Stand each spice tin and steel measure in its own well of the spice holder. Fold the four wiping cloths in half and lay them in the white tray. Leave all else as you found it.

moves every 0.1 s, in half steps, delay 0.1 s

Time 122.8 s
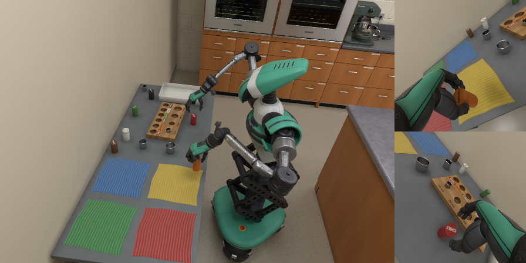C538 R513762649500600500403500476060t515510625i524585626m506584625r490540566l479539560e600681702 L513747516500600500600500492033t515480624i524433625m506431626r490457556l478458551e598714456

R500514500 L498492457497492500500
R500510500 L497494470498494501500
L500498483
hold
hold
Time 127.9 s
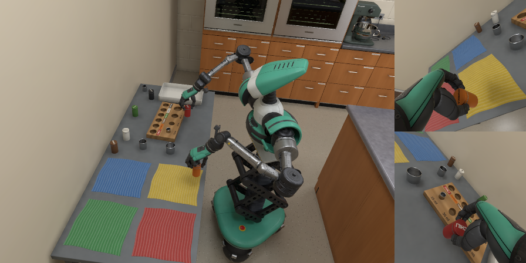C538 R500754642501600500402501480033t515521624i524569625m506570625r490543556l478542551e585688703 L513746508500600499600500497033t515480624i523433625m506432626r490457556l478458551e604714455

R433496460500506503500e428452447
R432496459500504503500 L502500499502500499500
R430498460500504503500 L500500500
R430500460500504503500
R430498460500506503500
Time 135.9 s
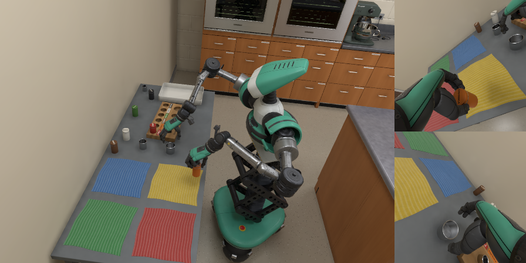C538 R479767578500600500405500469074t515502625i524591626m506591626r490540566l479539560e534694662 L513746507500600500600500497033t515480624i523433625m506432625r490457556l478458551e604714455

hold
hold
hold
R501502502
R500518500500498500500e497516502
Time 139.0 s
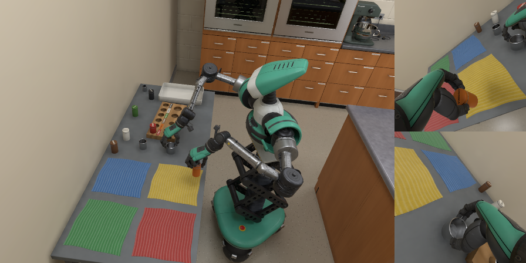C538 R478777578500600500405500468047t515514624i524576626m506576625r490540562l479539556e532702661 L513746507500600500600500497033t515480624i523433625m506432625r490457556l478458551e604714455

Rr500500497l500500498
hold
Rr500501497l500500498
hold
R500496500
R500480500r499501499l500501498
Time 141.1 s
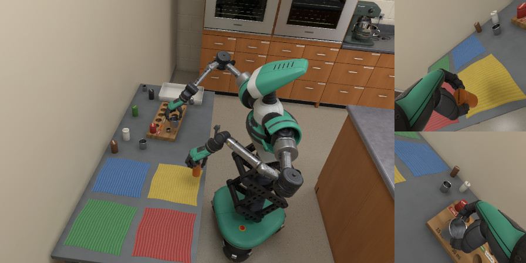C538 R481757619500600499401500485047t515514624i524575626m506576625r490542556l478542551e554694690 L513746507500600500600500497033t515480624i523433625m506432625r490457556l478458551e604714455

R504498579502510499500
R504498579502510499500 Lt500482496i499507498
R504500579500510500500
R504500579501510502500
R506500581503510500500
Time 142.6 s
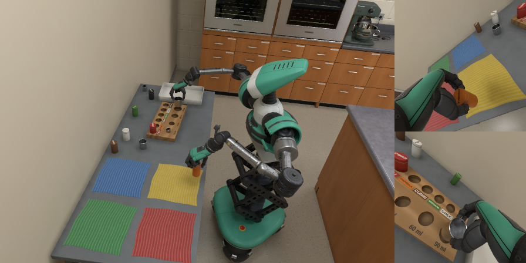C538 R485761679500600499401500511047t515514624i524575626m506576625r490542556l478542551e588721709 L513746508500600500600500497033t514480624i524433625m506432625r490457556l478458551e604714455

R501530502500500500500
hold
R502504499
hold
R500500500
hold
R500504503
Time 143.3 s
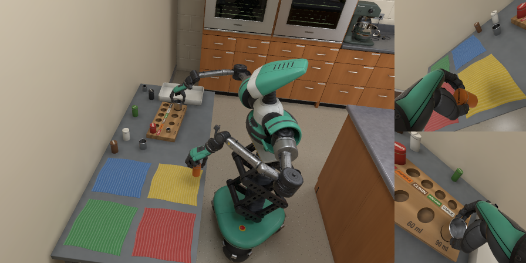C538 R485767680500600500401500511047t515514624i524575626m506576625r490542556l478542551e589722709 L513746507500600500600500497033t514480624i524433625m506432625r490457556l478458551e604714455

R498506504
R498508504
R500508500
R502508499 Lt502482496
R501508502
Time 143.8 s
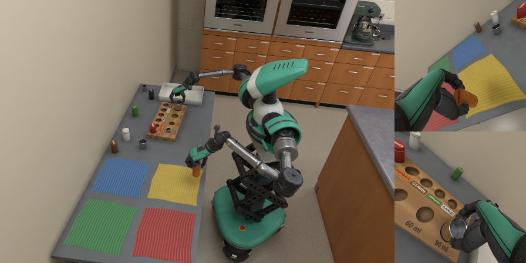C538 R485769681500600500401500511047t515514624i524575626m506576625r490542556l478542551e589722709 L513746507500600500600500497033t514480624i524433625m506432625r490457556l478458551e604714455

R501510502
R500510500
R500508500
R500508500
R502508499
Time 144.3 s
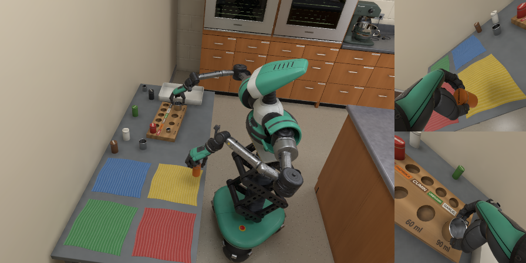C538 R485771681500600500401500511047t515514624i524575626m506576625r490542556l478542551e589722709 L513746507500600500600500497033t515480624i524433625m506432625r490457556l478458551e604714455

R500508500
R500508500
R500508500
R502508499
R500508500
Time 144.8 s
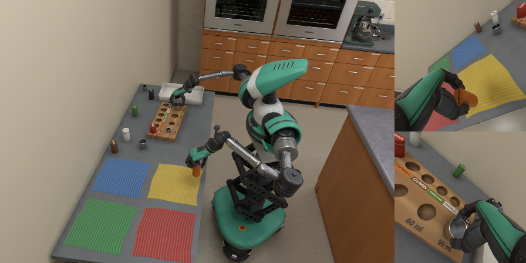C538 R485774681500600500401500511047t515514624i524575626m506576625r490542556l478542551e589722709 L513746507500600500600500497033t515480624i524433625m506432625r490457556l478458551e604714455

R501506502
R500498500
R500498500
R500500500
hold
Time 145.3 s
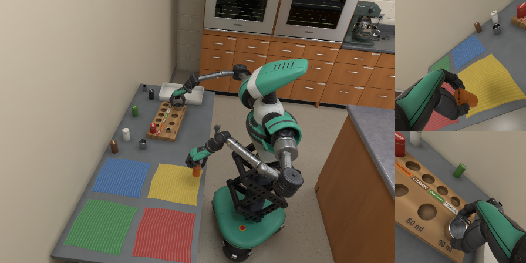C538 R485774681500600500401500511047t515514624i524575626m506576625r490542556l478542551e588722709 L513746507500600500600500497033t515480624i524433625m506432625r490457556l478458551e604714455

hold
hold
Rt500516498i500493499m500492498r500501500
R501500502t500507499i500497499m500496499
Rt500499500i500501500m500501500r500499500
Rt500499500m500501500r500499500
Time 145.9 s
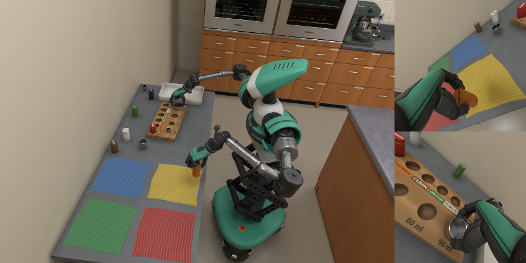C538 R485774681500600500401500511048t515513624i524576625m506576625r490543556l478542551e589722709 L513746507500600500600500497033t515480624i524433625m506432625r490457556l478458551e604714455

Rt500499500i499502500m500502500
Rt500498500i500502500m500502500
Rt500496500i500505500m500505500
Rt500493500i500509500m500508500r500498503l500500503
Rt500497500r500499506l500499503
Rr500499505l501498506
Ri500501500l500499503
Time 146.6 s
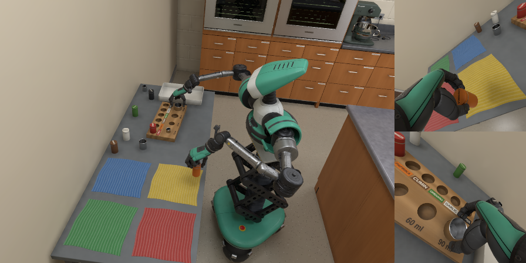C538 R485774681500600500401500511064t515506624i524585626m506585626r490540559l478541553e589722709 L513746507500600500600500497033t515480624i524433625m506432625r490457556l478458551e604714455

Rr500500502
Rr500500502l500500502
Rr500500502
Rr500500502
Rr500500502l501500501
Rr500500502
Rl500500501e500516497
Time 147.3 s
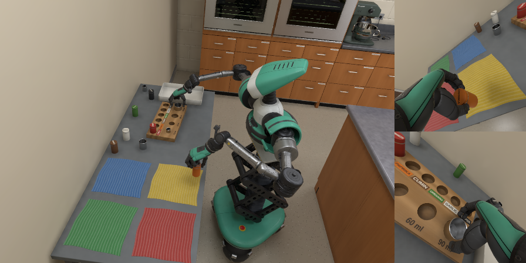C538 R485774681500600500401500511064t515507624i524586626m506586625r490540565l479540558e589722709 L513746507500600500600500497033t515480624i524433625m506432625r490457556l478458551e604714455

Rl500499501
Re503524498
Re501536494
Re502540493
Re501540492
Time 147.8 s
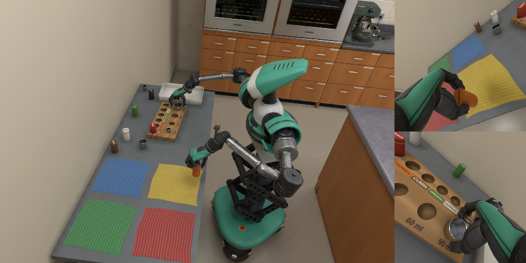C538 R485774681500600500401500511064t515507624i524586626m506586625r490540566l479539559e589728708 L513746507500600500600500497033t515480624i524433625m506432625r490457556l478458551e604714455

Re502548489
Re501556484
Re496562478
Re495564474
R500494500e492556473
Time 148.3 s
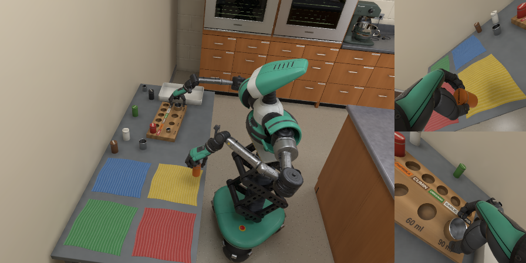C538 R485774681500600500401500511064t515507624i524586626m506586625r490540566l479539559e589741705 L513746507500600500600500497033t515480624i524433625m506432625r490457556l478458551e604714455

R500478500e490524487
R500458500
R499440498
R494432489
R485446466500496500500
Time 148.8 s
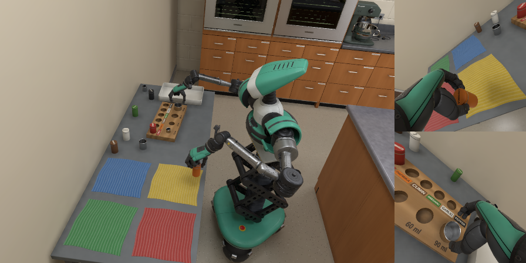C538 R485765680500600500401500511064t515507624i524586626m506586625r490540566l479539559e586746702 L513746507500600500600500497033t515480624i524433625m506432625r490457556l478458551e604714455

R475468446500494500500
R470486437500492500500
R466496435498492501500
R466500431498492501500
R464500429498492501500
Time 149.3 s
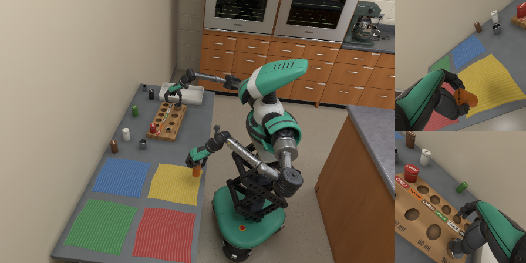C538 R477759666500600500400500505064t515507624i524586626m506586625r490540566l479539559e575738702 L513746507500600500600500497033t515480624i524433625m506432625r490457556l478458551e604714455

R466498428500492500500
R467498430500492500500
R467498430500492503500
R467500430500490503500
R466500431500492500500
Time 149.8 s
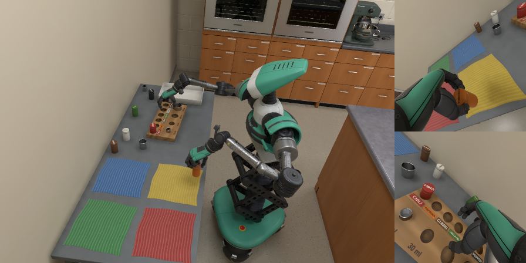C538 R468758647500600500400500498064t515507624i524586626m506586625r490540566l479539559e559745690 L513746507500600500600500497033t515480624i524433625m506432625r490457556l478458551e604714455

R466500431500492500500
R467500430498492501500
R468500431498492501500
R468500431501492502500 Lt500482496
R467498432501492502500
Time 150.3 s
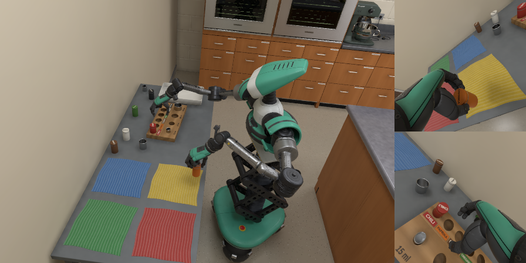C538 R459759628501600500401501490064t515507624i524586626m506586625r490540566l479539559e547747676 L513746507500600500600500497033t515480624i524433625m506432625r490457556l478458551e604714455

R466498431498492501500
R467500430498492501500
R467500430501492502500
R468500431501492502500
R467498432498492501500
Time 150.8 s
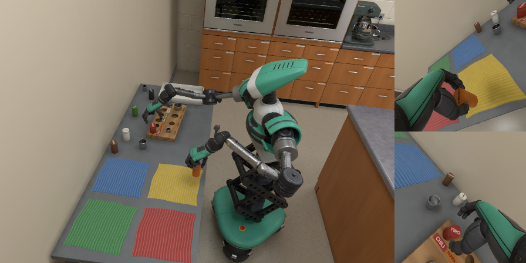C538 R450758609500600500402501482064t515507624i524586626m506586625r490540566l479539559e537745661 L513746507500600500600500497033t514480624i524433625m506432625r490457556l478458551e604714455

R467500432498492501500
R468498431498492501500
R468502431500492503500
R468510434500492503500
R474524445501492502500
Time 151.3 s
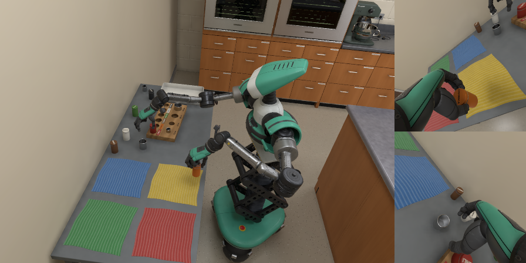C538 R441759591500600500403500475064t515507624i524586626m506586625r490540566l479539559e531739645 L513746507500600500600500497033t514480624i524433625m506432625r490457556l478458551e604714455

R483538468
R494546489
R500540500
R501528502
R500514500
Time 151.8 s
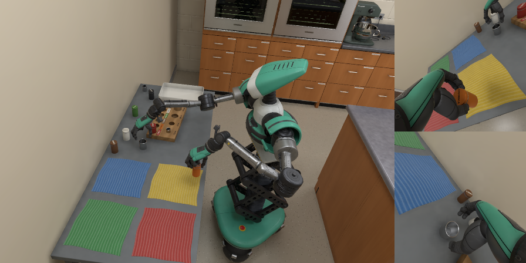C538 R438769585500600500404500472064t515507624i524586626m506586625r490540566l479539559e530739637 L513746508500600500600500497033t514480624i524433625m506432625r490457556l478458551e604714455

hold
hold
R501498502
R501504502
R498518501499500498500
R497532500
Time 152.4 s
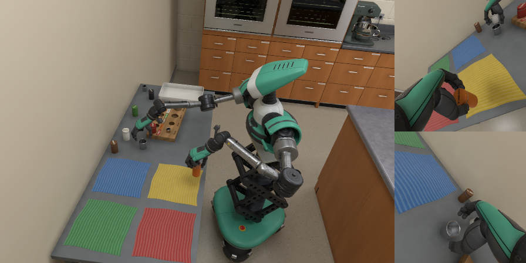C538 R438770585500600500404500472064t515507624i524586626m506586625r490540566l479539559e531740637 L513746507500600500600500497033t514480624i524433625m506432625r490457556l478458551e604714455

R496538498
R498534497
R499518498
hold
Lt502482496
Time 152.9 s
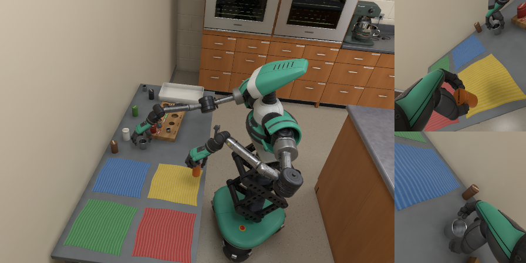C538 R437778584500600500404500472064t515507624i524586626m506586625r490540566l479539559e532743635 L513746507500600500600500497033t514480624i524433625m506432625r490457556l478458551e604714455

hold
hold
Rt500502500m500499500
R501500502t500506500i500496500m500495500
hold
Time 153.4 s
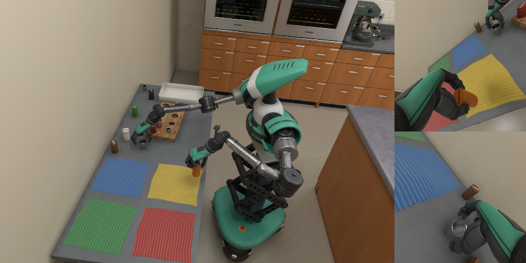C538 R437778584500600500404500472063t515508624i524586626m506586626r490540566l479539559e532743636 L513746507500600500600500497033t515480624i524433625m506432625r490457556l478458551e604714455

Rt500505500i500496500m500495500
Rt500504500i500495500m500495500
Rt500504500m500495500
Rt500504500i500495500m500495500
Rt500504500i500495500m500495500
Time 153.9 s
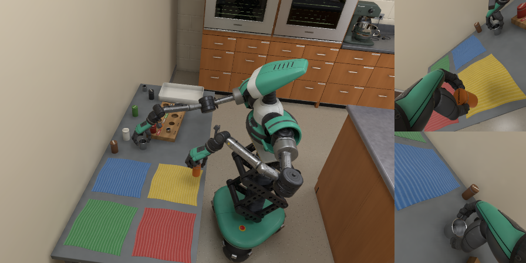C538 R437778585500600500404500472047t515515624i523579626m506577626r490540566l479539559e532743636 L513746507500600500600500497033t515480624i524433625m506432625r490457556l478458551e604714455

Rt500504500i500495500m500495500
Rt500504500i500494500m500494500
Rt500499500i500494500m500500499
Rt500501500i500499500m500498499
Rt500509499i500498499m500496499r500500499
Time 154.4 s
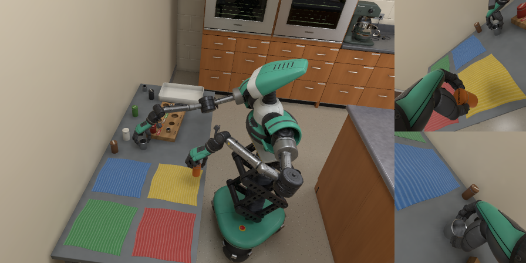C538 R437778585500600500404500472041t515516625i524572626m506573625r490540566l479539559e532743636 L513746507500600500600500497033t515480624i524433625m506432625r490457556l478458551e604714455

Rt501516497i499495498m500493498r500500497l501500497
Rt501517497i499493498m500492498
Ri499492499m500491498r500500497
Rr500500497l501500497
Rr500500497
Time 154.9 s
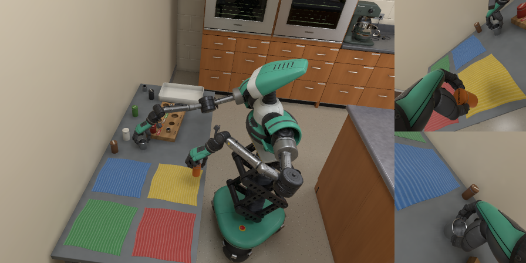C538 R437778585500600500404500472038t515519624i524572625m506572625r490540563l479539556e532743636 L513746507500600500600500497033t515480624i524433625m506432625r490457556l478458551e604714455

Ri499493498r500500497
Rt501513498i500495499m500493498r500500497l500500498
hold
Rr500501498l500501498
R500486500
R500468500
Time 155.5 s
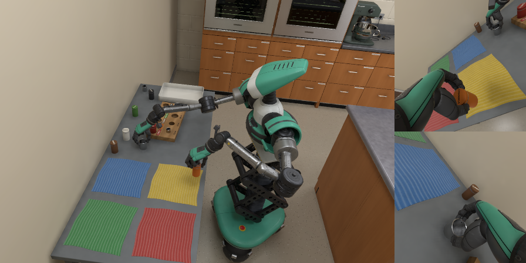C538 R437778585500600500404500472038t515519624i524572625m507572626r491540558l479540552e532743636 L513746507500600500600500497033t515480624i524433625m506432625r490457556l478458551e604714455

R500446500i499494499r499501499l500501499
R500432500e489468506
R501422502
R503422508r500502499l500501500
R511432522500502500500
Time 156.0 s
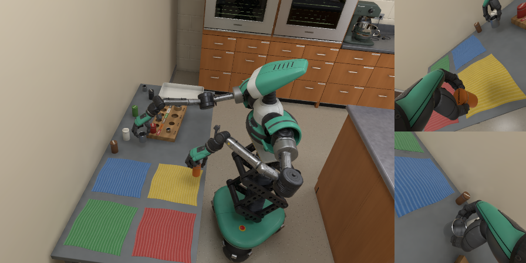C538 R437762585500600500404500472038t515518624i524572625m507572626r490541557l479541551e529737636 L513746507500600500600500497033t515480624i524433625m506432625r490457556l478458551e604714455

R523446540500506500500
R534466555499508498500m499492498
R538486564499508498500t502515497m499491497 Lt500482496
R539498568500508500500t502517497i499493499
R539500568500508500500t502518496i499492498m500490496
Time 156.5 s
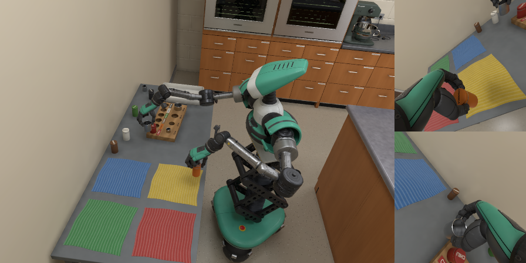C538 R444752597500600499403500478038t516519624i524572625m506572625r490543556l478542551e531738647 L513746507500600500600500497033t515480624i524433625m506432625r490457556l478458551e604714455

R540500567500510497500t501518496m500490497
R540502567500510497500
R540502567502508499500m500491497
R540500567500508500500
R540500567499508498500
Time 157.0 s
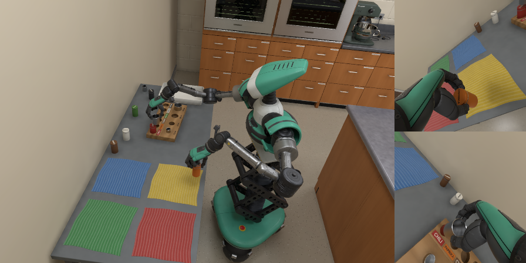C538 R455752615500600500401499486038t516519624i524571625m506572625r490543556l478542551e538744663 L513746507500600500600500497033t515480624i524433625m506432625r490457556l478458551e604714455

R539500568500510497500e536504558
R539500568500510497500
R539500568502508499500
R540500567500508500500
R540498567500510500500
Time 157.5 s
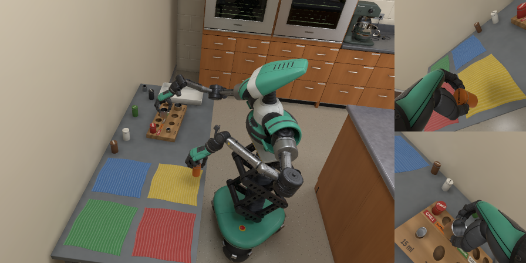C538 R465753633500600500400500494038t516519624i524571625m506572625r490543556l478542551e548746679 L513746507500600500600500497033t515480624i524433625m506432625r490457556l478458551e604714455

R539498566500510497500
R539500566500508497500
R539502568500508500500t500517497i499493499
R539504568500508500500t499513498i499495499m500493498
R533518558500508500500
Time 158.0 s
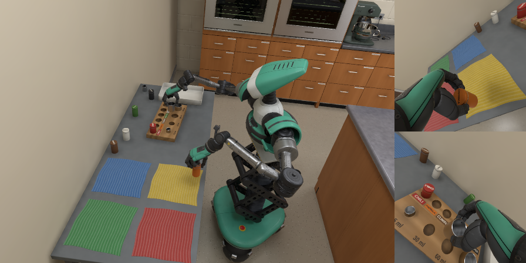C538 R476753651500600499400500502038t516519624i524572625m506572625r490543556l478542551e562744693 L513746507500600500600500497033t515480624i524433625m506432625r490457556l478458551e604714455

R527540542502506499500
R516554525
R506556511
R501548502
R500534500
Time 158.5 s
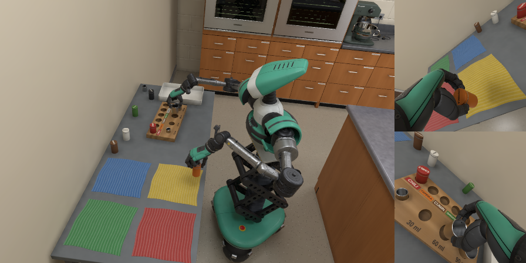C538 R481765659500600500400500506038t515518624i524571625m507572625r490543556l478542551e574743700 L513746507500600500600500497033t515480624i524433625m506432625r490457556l478458551e604714455

R502518499
R502506499
hold
hold
R500500500
R498504501
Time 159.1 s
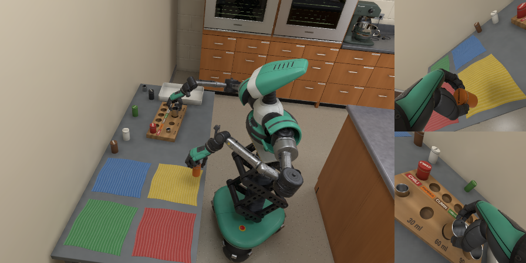C538 R481768659500600500400500506038t515518624i524571625m507572625r490543556l478542551e576744700 L513746507500600500600500497033t515480624i524433625m506432625r490457556l478458551e604714455

R500508503t502513498
R501510502
R500508500
R500508500
R500508500
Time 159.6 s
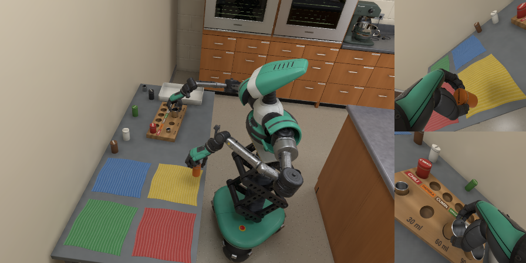C538 R481770659500600500400500506038t516518624i524572625m507572625r490543556l478542551e576744700 L513746507500600500600500497033t515480624i524433625m506432625r490457556l478458551e604714455

R500508500
R500508500
R500510500
R503510500
R503508500
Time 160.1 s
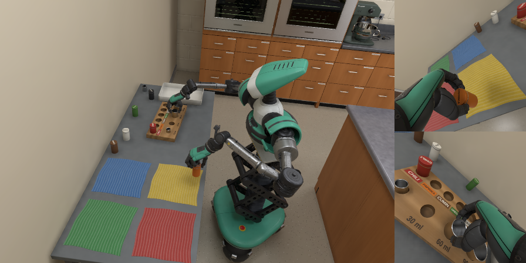C538 R481773659500600500400500506038t516518624i524572625m507572625r490543556l478542551e577745700 L513746507500600500600500497033t515480624i524433625m506432625r490457556l478458551e604714455

R500506500
R500508500 Lt502482496
R500510500
R500510500
R500508500
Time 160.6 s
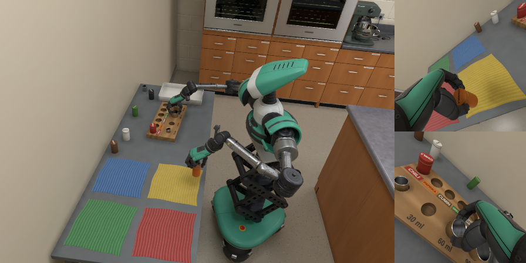C538 R481776659500600500400500506038t516518624i524572625m507572625r490543556l478542551e578746700 L513746507500600500600500497033t515480624i524433625m506432625r490457556l478458551e604714455

Rt500514498
R500498500t500516497i499494499m499492497
hold
hold
hold
